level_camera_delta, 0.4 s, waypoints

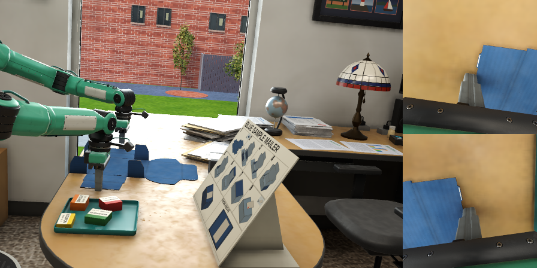R -278 490 1285, 0 100 0, 4 0 -100, 0. L -295 490 1783, 0 100 1, 4 1 -100, 0. Base. Camera 502, 2 22 97, 100 -9 0

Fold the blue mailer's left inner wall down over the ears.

R501487507500500500501 L501488494500500500500 B500500500
